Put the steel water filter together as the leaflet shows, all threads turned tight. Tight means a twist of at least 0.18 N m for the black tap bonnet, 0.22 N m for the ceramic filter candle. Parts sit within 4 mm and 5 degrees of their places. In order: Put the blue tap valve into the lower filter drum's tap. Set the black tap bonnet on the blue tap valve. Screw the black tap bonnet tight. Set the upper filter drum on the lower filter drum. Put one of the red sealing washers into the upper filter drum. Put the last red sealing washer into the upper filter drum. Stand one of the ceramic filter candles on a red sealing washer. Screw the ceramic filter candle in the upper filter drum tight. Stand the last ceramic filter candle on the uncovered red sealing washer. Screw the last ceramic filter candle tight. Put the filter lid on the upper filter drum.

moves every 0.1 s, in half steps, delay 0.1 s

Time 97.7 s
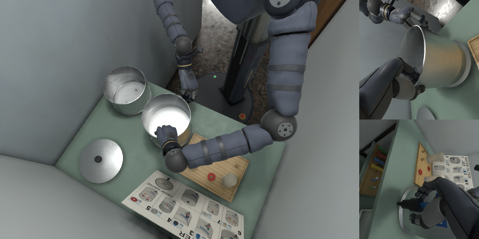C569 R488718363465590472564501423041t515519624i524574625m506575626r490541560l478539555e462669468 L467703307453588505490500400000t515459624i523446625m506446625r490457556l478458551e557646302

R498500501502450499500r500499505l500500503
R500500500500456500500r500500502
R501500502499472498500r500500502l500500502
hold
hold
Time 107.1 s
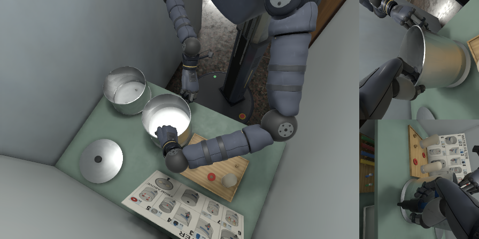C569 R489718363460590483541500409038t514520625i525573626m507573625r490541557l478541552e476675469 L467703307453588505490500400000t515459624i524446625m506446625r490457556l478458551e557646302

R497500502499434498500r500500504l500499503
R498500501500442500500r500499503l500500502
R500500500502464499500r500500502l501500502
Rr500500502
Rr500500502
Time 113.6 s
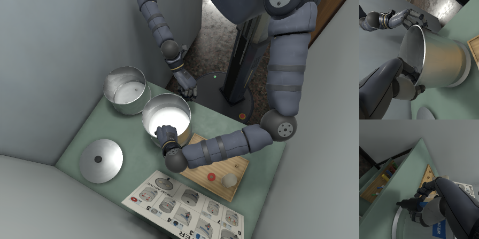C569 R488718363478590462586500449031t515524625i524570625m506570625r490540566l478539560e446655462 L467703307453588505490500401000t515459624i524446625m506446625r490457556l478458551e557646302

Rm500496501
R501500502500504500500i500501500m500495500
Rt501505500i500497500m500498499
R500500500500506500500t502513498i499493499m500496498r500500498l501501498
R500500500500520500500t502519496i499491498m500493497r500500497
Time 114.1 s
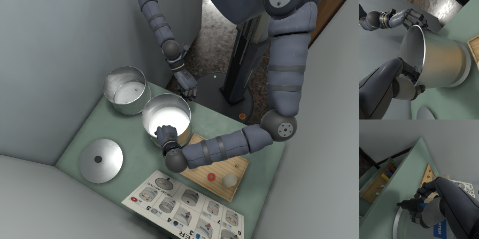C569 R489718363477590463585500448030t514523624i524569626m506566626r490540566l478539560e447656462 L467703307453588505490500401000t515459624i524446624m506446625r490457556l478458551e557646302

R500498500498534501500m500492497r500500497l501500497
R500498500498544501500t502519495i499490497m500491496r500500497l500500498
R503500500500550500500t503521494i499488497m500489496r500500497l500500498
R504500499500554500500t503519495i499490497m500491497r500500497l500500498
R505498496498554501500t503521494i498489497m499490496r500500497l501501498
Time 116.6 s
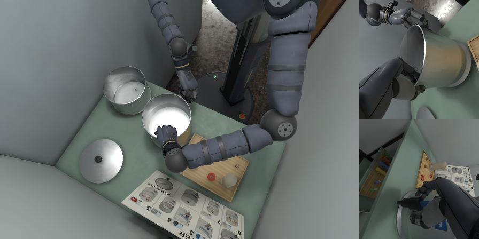C569 R489718363470589467575501434041t514519624i524574625m506575625r490540562l479539557e455663466 L467704307453588504490500400000t515459624i523446625m505446625r490457556l478458551e557646302

Rr500500502l500500502
R500500503500500500500r500500502
Rt500505500i500496500m500496500r500500502
R501498502i500495500
R504496502t500505500i500495500m500496500
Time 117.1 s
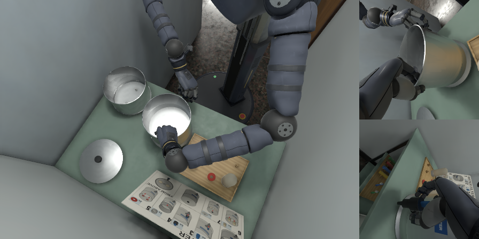C569 R489719363473590465579500438038t515520624i524573625m506574625r490540565l479539559e451660465 L467704307453588505490500401000t515459624i523446625m505446625r490457556l478458551e557646302

Rt500504500i500501500m500496500
R501500502500502500500t500504500i500501500m500496500
R500500500500504500500t500499500m500496500
R502500499500504500500t500504499i500497500m500499500
R503500500500504500500t501512497i499493499m500495498r500501498l500500498
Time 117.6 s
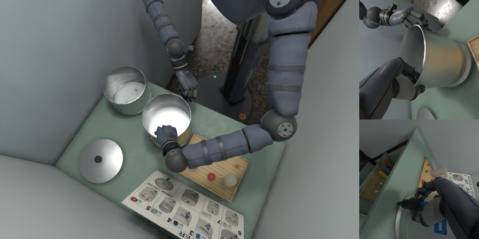C569 R489718363472590466578500437030t515524625i524571625m506569625r490540566l479539559e452661465 L467704307453588505490500401000t515459624i523446625m505446625r490457556l478458551e557646302

R501500502t502521494i499490498m500492497r500500497l501500497
R501500502500502500500t502518495i499492498m500493497r500500497
R501500502500506500500i499491498r500500497l501501497
R503498500500520500500m500492498r500500497 Lt502481492i499506498
R504498499500536500500r500500497l500500498
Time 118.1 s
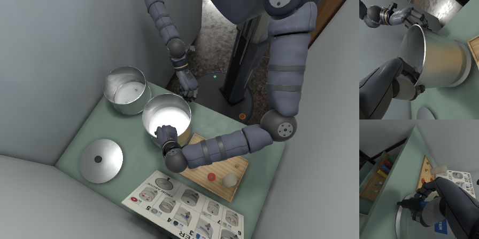C569 R489719363471590467575500434027t514527624i524569625m506568625r490540562l479540556e454662465 L467704307453588505490500401000t515459624i523446625m505446625r490457556l478458551e557646302

R503500498500548500500t504518495m499492497r500500497l500500498
R502498499501550502500t506521494i498490497m499490496l500500498
R499498498500534503500t507523493i498489497m499489496r500501497l500501498
R499498498t508524493l500501498
Rt509525492
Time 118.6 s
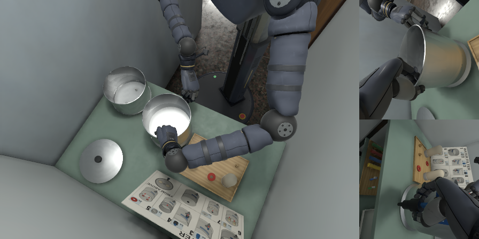C569 R490719363462590479548500412026t511526624i524567625m506568625r490540558l479540553e470673469 L467704307453588505490500401000t514459624i524446625m505446625r490457556l478458551e557646302

Rr499501499l500501499
Rt507519495i498493498m500491497
Rt502506499i499497500m500497499r500501500
Rt500499500i500501500m500501500r501499501l500499501
Rt500498500i500502500m500502500
Rt500498500i500503500m500504500
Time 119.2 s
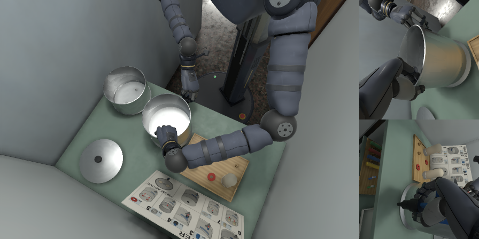C569 R489718363461590479547500412029t511525624i524568625m507568625r490541557l478542551e470673469 L467704307453588505490500401000t514459624i524446625m505446625r490457556l478458551e557646302

Rt500497500i500504500m500505500
Rt502495500i500505500r500499502l501499502
Rt503496500i499503500r499501505l501498503
Rt503498500m500501500r499500505l501499505
Rr500499503
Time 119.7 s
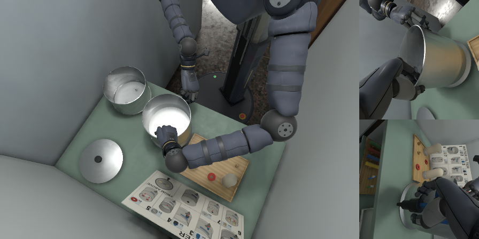C569 R489718363461590479547500412040t513519624i524574625m507574625r491540560l479540554e470673469 L467704307453588505490500400000t514459624i524447625m505446625r490457556l478458551e557646302

Rt501500500r500499503l500500503
Rt501500500r500500502
Rl500500502
Rr500501502
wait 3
R500500503
hold
hold
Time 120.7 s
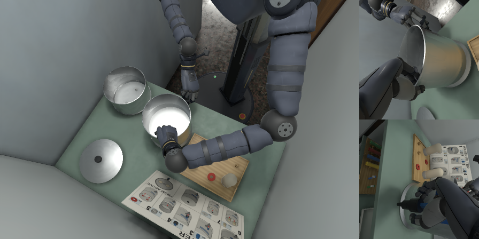C569 R489718363461590479547500412040t515519624i524574625m507574625r490540566l479539559e470673469 L467704307453588505490500401000t515459624i524447625m505446625r490457556l478458551e557646302

R501500502
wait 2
Lt501490497i499503499m500506497
Lt500499500i500501500m500501500
Lt500501500i500498500m500498500
Lt500502500i500497500m500497500
Lt500503499i500495500m500496500
Lt500508499i500492500m500492500r500501502l500501501
Lt501513500i500488501m500488500r500503503l501502505
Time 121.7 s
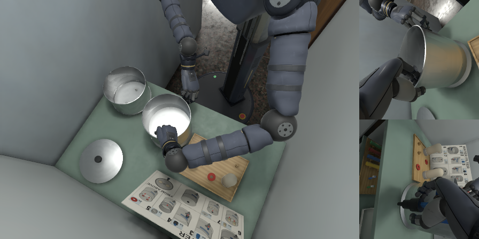C569 R489718363461590479547500412040t515519624i524574625m507574625r490540566l479539559e471673469 L467703307453588505490500400006t514463624i524442625m505442626r490457556l478458551e557646302

Lm501490499r500502506l500501503
Li500494500m501494500r500501504l501502505
Lt500502500m501498500l500501504
Lr500500502
Lr500500502l500500502
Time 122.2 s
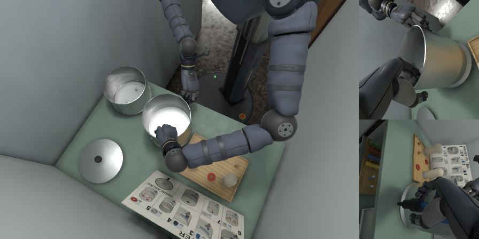C569 R489718363461590479547500412040t515519624i524574625m507574625r490540566l479539559e471673469 L467703307453588505490500400029t515475624i524431625m506431625r490460562l478461557e557646302

Lr500500502
Lr500500502l501500501
Lr500500502
Lr500500502
hold
R501490502 L500488500
R505470504 L500468500
R506450508 L500450503
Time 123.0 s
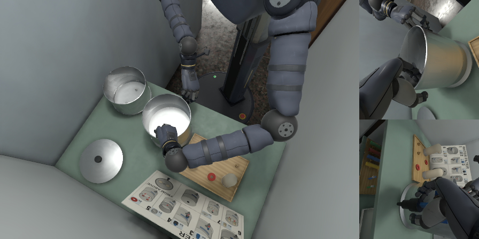C569 R490717363461590479547500412040t515519624i524574625m507574625r490540566l479539559e470673469 L467702307453588504490500400030t515476624i524431625m506431625r490460566l479461559e557645301

R504438512500500497500 L496440508
R488432517498500491500 L482438526502500503500
R466432524497498482500 L459444555505496509500
R452438527496506472500 L442458575507486509500
R447448526495522464500 L437470582509468505500
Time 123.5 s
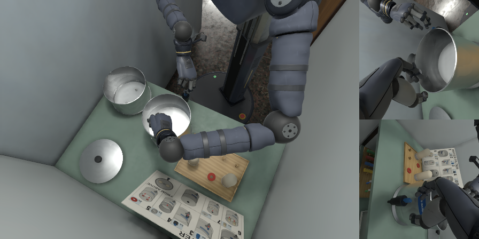C569 R486700368469593478547494412040t515519624i523574625m507574625r490540566l479539559e464669472 L461687315450586505493502400030t515476624i524431625m506431625r490460566l479461559e557643300

R449458522492532461500 L438478580510454503500e491516512
R453464521489538463500 L441484574511448501500e488518514
R455470520487540467500 L441488568510446500500
R452476519488544471500 L440494564509446495500
R451480518488546474500 L439496562512446493500
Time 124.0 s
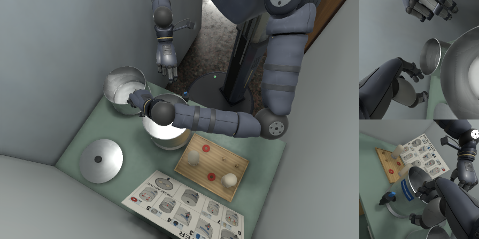C569 R474690373494597474512475404040t515519624i523574625m507574625r490540566l479539559e462667485 L444682334450586490536510407030t515476624i524431625m506431625r490460566l479461559e552648304

R452484519487548480500 L438498560514448489500
R455488517489550486500 L439500555516450485500
R458492515491552489500 L439502552518452481500
R457496513494554492500 L438504548521454478500
R456500511498554494500 L440506544524456476500
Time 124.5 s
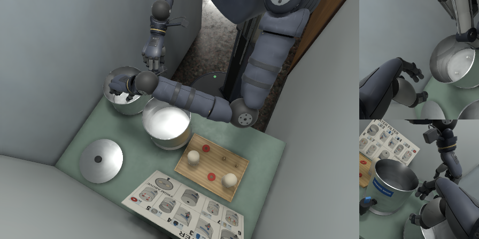C569 R461686377497594466463467413040t515519624i523574625m507574625r490540566l479539559e476672492 L428682349470594485575513435030t515476624i524431625m506431625r490460566l479461559e535656315

R456506509499554496500 L441508541529460475500
R461514508499556496500 L441512538533462477500
R462520507500556497500e572522452 L441516535534464479500
R465524504500554497500e547514453 L444516533537466479500
R468532502500554497500e524508459 L443520531539468482500
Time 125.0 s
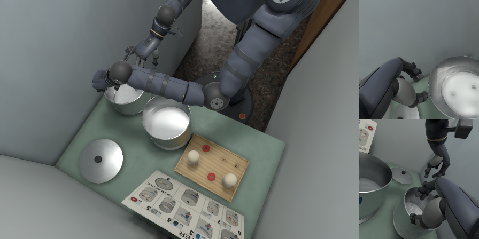C569 R449689380485594470424469443040t515519624i523574625m507574625r490540566l479539559e495679483 L413686360494600507595508470030t515476624i524431625m506431625r490460566l479461559e515657331

R471542502498554497500e509506463 L440528531539468485500
R476550501496554498500e503504468 L442538532540468487500
R484556499493550501500e501502472 L442546530541466491500e463486544
R493552498491538502500e498500481 L451554525536466495500e474486528
R499544498496518501500 L467564516527466499500e487494515
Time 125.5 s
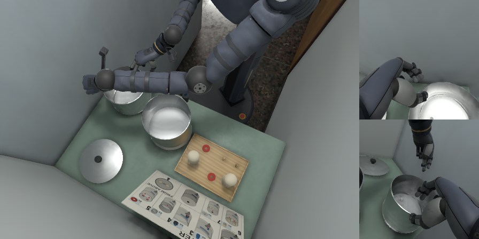C569 R443702381474593475406470486040t515519624i523574625m507574625r490540566l479539559e499680474 L397695370499590543600501502030t515476624i524431625m506431625r490460566l479461559e503654344

R500528500 L481560507518474501500e495498506
L493548501e496496501
L499528498e496494498
L502512499
hold
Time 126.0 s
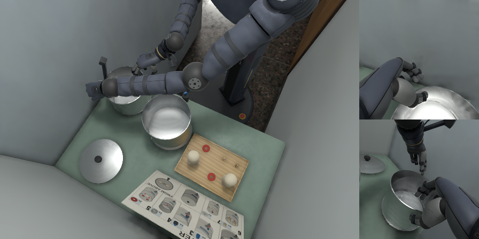C569 R442707381472593476405470491040t515519624i523574625m507574625r490540566l479539559e499680473 L393707372492585552599499516030t515476624i524431625m506431625r490460566l479461559e500652347

hold
hold
R502516499t500505500i500496500m500496500 L500516500t500495500i500504500m500505500
R502532499 L500532500e492492503
R500536497t500505500i500496500m500496500 L500536500t500495500i500504500m500505500e488488501
R500532497t500504500i500496500m500496500 L499530498500498503500t500496500i500504500m500505500e489490506
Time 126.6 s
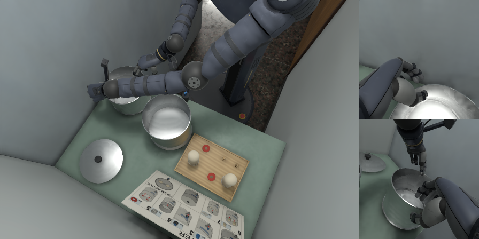C569 R443710381473593476405470491034t515522624i523571625m507571625r490540566l479539559e499680473 L394710372492585552599500516023t515472624i524434625m506434625r490460566l479461559e499651347

R502524499t500504500m500496500 L500522500t500496500i500504500m500505500e491494507
R502516499t500504500i500496500m500496500 L500514500t500496500i500504500m500505500e492494506
Rt500504500i500496500m500496500 L500508500t500495500i500504500m500505500
R500502500t500504500i500496500m500496500 Lt500495500i500505500m500505500
Rt500504500i500496500m500496500 Lt500495500i500505500m500505500
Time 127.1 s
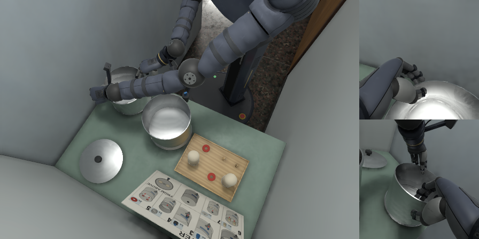C569 R443716380473593476405470491022t515528624i523565625m507565625r490540566l479539559e499680473 L393715371490585552599501517010t515466625i524440625m506442625r490460565l479461559e497649349

Rt500504500i500496500m500496500 Lt500495500i500505500m500505500
Rt500504500i500496500m500496500 Lt499500500i500505500m500505500
Rt500504500i500496500m500495500 Li500505500
Rt500505500i500496500m500495500 Lt501488496i499504498m500505497r500500499
Rt500505500i500496500m500495500 Lt502477491i498507496m499509494r500500497l500500497
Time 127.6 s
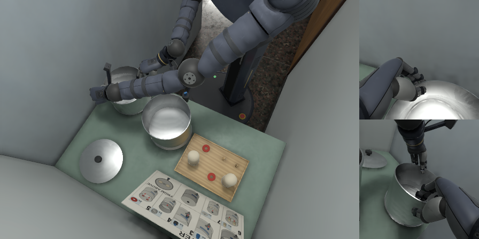C569 R443716380473593476405470491009t515534624i524559625m507559625r490540566l479539559e499680473 L393716371491585552599501517001t515463625i524447626m506448626r490460566l479461559e497649349

Rt500505500i500496500m500495500 Lt504469486i497510494m499512492
Rt499500500i500496500m500495500 Lr500500497
Rt500499500i500495500m500499500 Lr500500497l501499498
Rt501507498i500498499m499497498 Lt504472487l501499498
Rt502519494i498495498m499493496r500500498l500500498 Lr500500497l501499498
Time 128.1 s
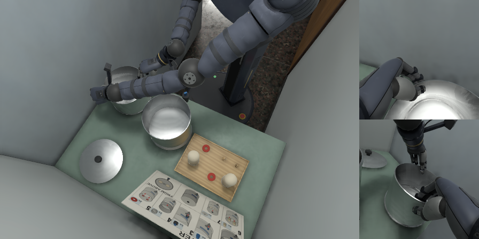C569 R443716380473593476405470491001t515537625i524553626m507554626r490540566l479539559e499680473 L393716372491585552599500516000t515460624i523448624m507448625r490459561l479460556e497649349

Rt503528488i497490495m499488493r500500497 Ll500500498
Rt504529486i497488494m499486492l501500497 Lm498513493r500500497l500500498
Rt504527487i497487494m498485492r500500497
Rr500500497l501501498 Lr500499497l500499498
R499498498r500500497l500500498
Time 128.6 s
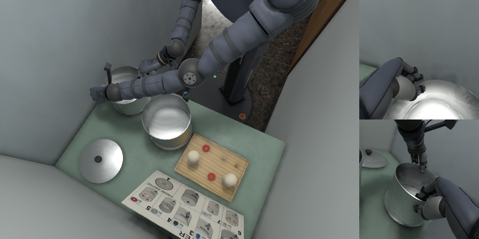C569 R443716380473593476405470491000t515541624i522553625m507553625r490540562l479539556e499680473 L393716372491585552599501517000t515460624i523448624m504448625r490459558l479460553e497649349

Rr500500497l500500498
hold
R500498500r500501497l500501498
hold
R500486500 L500488500
R500468500r499501499l500501498 L499468498e508496468
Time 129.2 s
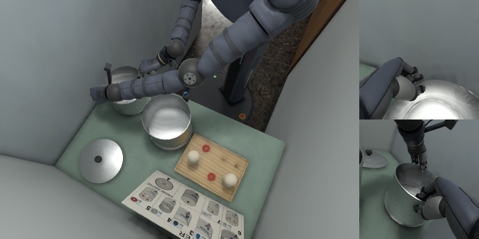C569 R443716380473593476405470490000t515541624i522553625m507553625r491541558l479540553e499680473 L393716372490585552599501517000t515460624i523448624m504448625r490458556l479459551e497649349

R500444500 L500442500e512490450
R503422498e478498494 L502422499e513488445
R504410499500496500500m498485491r500501499e456496501 L505408491500496500500
R502406506500486500500e453494511 L510404480500486500500
R501408512500478500500e459492519 L514406469502476499500
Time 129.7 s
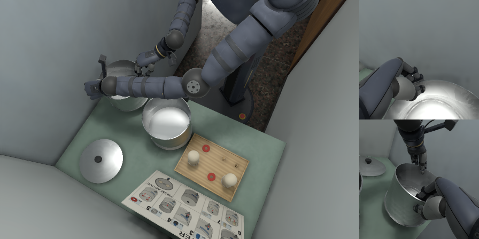C569 R443700380473593475405470489000t514541624i522553625m506553626r490542556l478541551e495680473 L394701371490585552598501518000t515460624i523447624m504448625r490458556l479459551e500647337

R503414510500472500500e459490522 L519412463502472499500
R503418508500470500500e455488517 L524418459500470500500
R504424505500470500500e454488513 L527422456500470500500
R506430501498470501500e453486508 L530430454503470500500
R508436497498470501500e452484504 L533434452503470500500
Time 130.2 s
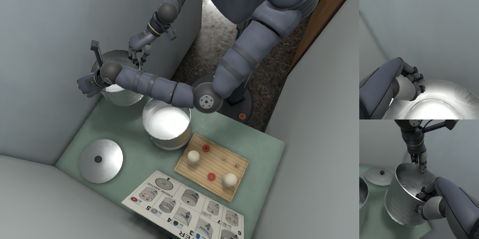C569 R444678382480593469411470466000t513541624i521553625m504553626r490542556l478541551e483677477 L398678360477585547591501542000t515460624i523447624m504448625r490458556l479459551e509645323

R509440495500470500500e453482498 L538440451502470499500
R509444493500470500500t504526488e454482495 L542442450500470500500
R511448491500470500500e455480494 L546448449500470500500
R513452490500472500500e457480493 L551452448500470500500t503473487m501514492r499499499
R515456486500470500500 L554458448502470499500
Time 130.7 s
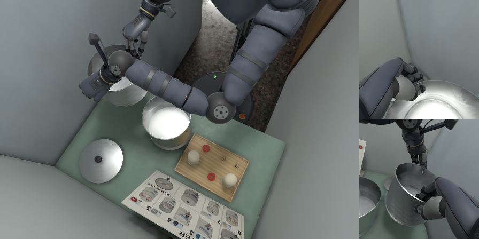C569 R446662380490593465424470442000t513541624i521553625m504553626r490542556l478541551e470672477 L409662346464585539575501566000t515460624i523447624m504448625r490458556l479459551e517644314

R517460482500470500500 L556462449500470497500
R517464482500470500500 L559466449500470497500
R517468479499470498500 L562470450500470500500
R518474478497470500500 L565474450500470500500
R522478476498470501500 L571480451500470497500
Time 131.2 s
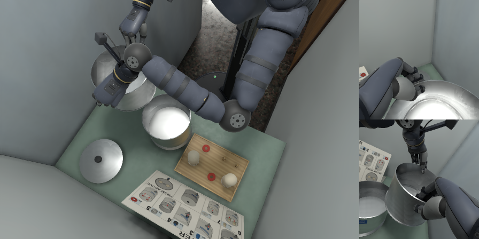C569 R451652375500593464443470423000t513541624i521553625m504553626r490542556l478541551e460667473 L424652332455585528553501584000t514460624i523448624m504448625r490457556l478459551e527643308

R523482474500470500500 L572484452500470497500
R524486472500470500500 L573488454500470500500
R524492472500470500500 L576492454500470500500
R527496469500470500500 L580500456500470497500e555494480
R530502470499472498500t503525488m501484490 L582506459500470497500e558492480
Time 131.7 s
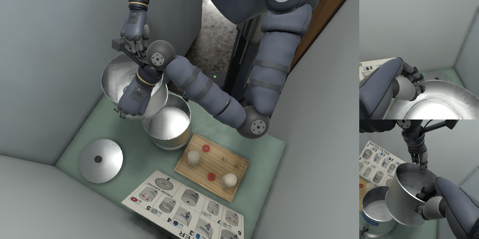C569 R457648367510593465468470410000t513541624i521553625m504553625r490542556l478541551e454662468 L443648319448585514528501596000t514460624i523448624m504448625r490457556l478459551e539643303

R531510468497472500500 L585512460502470499500
R531522468500470500500 L583524464502470499500
R527532469500470500500 L581536468500470497500
R520542474500474500500 L567544476500474497500
R511546484498480501500 L547548486500480500500
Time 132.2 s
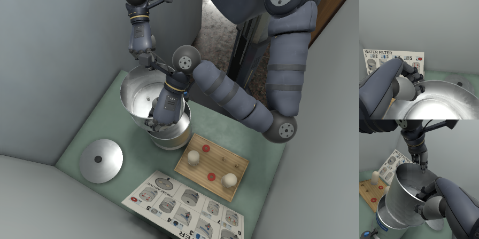C569 R465653359520593469494470405000t513541624i522553625m506553625r490542556l478541551e452661462 L465653308447585499500501600000t514460624i523448624m504448625r490457556l478459551e557643300

R502544493497486500500 L529546495500486500500
R497538500 L513540500500492497500e514506505
R498526501500498500500 L504526502
R500510503
Li498510496m501515491
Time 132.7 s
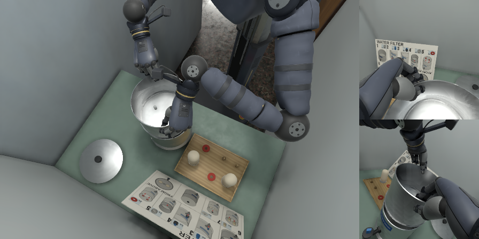C569 R467664356523593471505469405000t513541624i522553625m506553625r490542556l478541551e454663464 L472664306448585493489501599000t514460624i523448624m504448625r490457556l478459551e565644301

L500498500
hold
R500500503 L500500500
R501504502 L503504500
R504506502 L503506500
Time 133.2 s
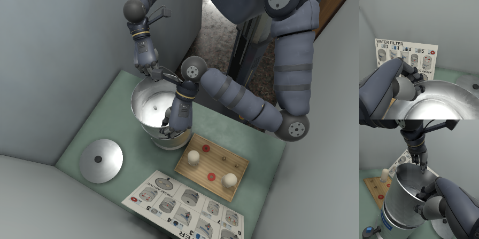C569 R467664356523593471505469405000t514541624i522553625m506553625r490542556l478541551e455663464 L472664306448585493489501599000t514460624i523448625m505448625r490457556l478459551e564645301

R504504502500502500500 L503504500
R502506503 L501508502
R500514503 L501514502
R500518503 L501518502
R501516502 L501518502
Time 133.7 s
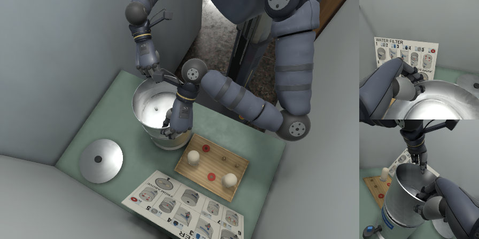C569 R467668356523593471504470405000t514541624i522553625m506553625r490542556l478541551e456664465 L473667306448585493489501599000t514460624i523448625m505448625r490457556l478459551e566645302

R501514502 L500514500
R501512502500500500500 L500510500
R500508503 L503508500
R500506503 L503506500
hold
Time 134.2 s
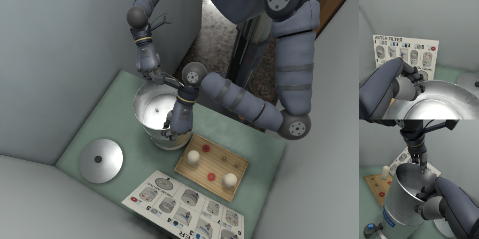C569 R467671356523593471504470405000t514541624i522553625m506553625r490542556l478541551e457665466 L473671306448585493489501599000t514460624i523448625m505448625r490457556l478459551e567646303

L500500500
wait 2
R500500500t502519492i499491496m499487493 L500502500t503479491i499507497m500511493
Rt501507498i500497499m499495498 Lt501493498i500503499m500504498
Rt500499500i500501500m499501500 Lt500501500i500499500m500499500
Rt500498500i500502500m499502500 Lt500502500i500498500m500498500
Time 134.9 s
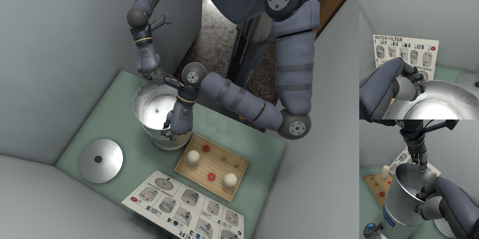C569 R467672356523593471504470405000t514540624i522553625m509553625r490542556l478541551e457665466 L473671306448585493489501599000t514461624i523448625m504448625r490457556l478459551e567647303

Rt500497500i500503500m500503500 Lt500503500i500497500m500497500
Rt500497500i500504500m500504500 L500500500t500503500i500496500m500496500
Rt501488500i500512501m499512500r500500503l500500503 Lt500511499i500487500m501487500r500502504l500500503
Rt501486499i501513500m499513499r500499504l500499503 Lt500513499i500486500m501486500r500501504l500501503
Rt501489500r500500505l501498506 Lt501510500i500489501m501489500r500502507l501502506
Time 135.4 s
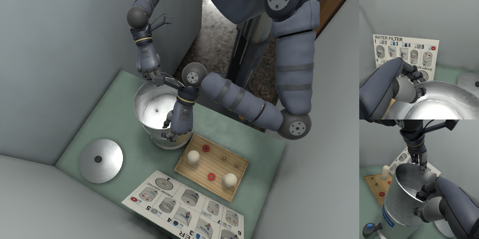C569 R467672357523593471504470405012t514534624i522560625m507560626r490542557l478541551e457665466 L473672306448585493489501599011t514467624i523441625m505441625r490458557l478459552e567647303

Ri501504500r500499505l500499504 Lm501495500
Rr500500503l500500503 Lr500500503l500500503
Rr500500502l500500502 Lr500500502l500500502
Rr500500502 Lr500500503
Lr500500502
Rl501500501 L500500500r500500502l501500501
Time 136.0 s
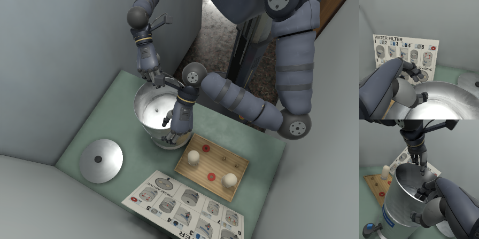C569 R467672356523593471504470405032t515523624i523570626m506570625r490541565l478540558e457665466 L473672306448585493489501599032t515477624i523430626m506430625r490459566l478461559e567647303

Rr500499501
hold
R500498500r500499501 L500498500
R500486500 L500486500
R500474500 L500474500
R500464500 L500466500
R500462500 L500462500
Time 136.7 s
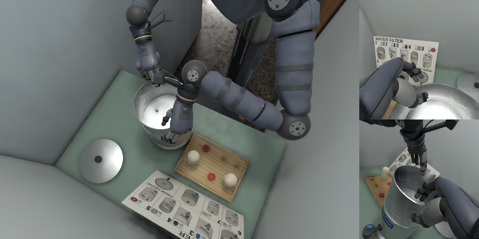C569 R467668356523593471504470405032t515523624i523570626m506570625r490540566l479540559e456664466 L473668306448585493489501599032t515477624i523430626m506430625r490459567l479461560e566646302

R500468500 L500466500e490488490
R500476500 L501476502
R501486502
hold
hold
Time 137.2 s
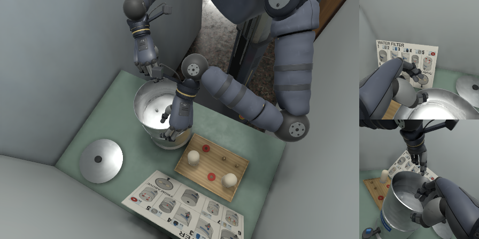C569 R467661357523593471504470405032t515523624i523570626m506570625r490540566l479540559e454662463 L473662306448585493489501599032t515477624i523430626m506430625r490459567l479461560e564644301

hold
hold
hold
R500502500 L500498500
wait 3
Lt500501500i500498500
Lt500508502i499490502m500508496
Lt499520502i496477502m499519479
Lt500528500i494472499m500525461
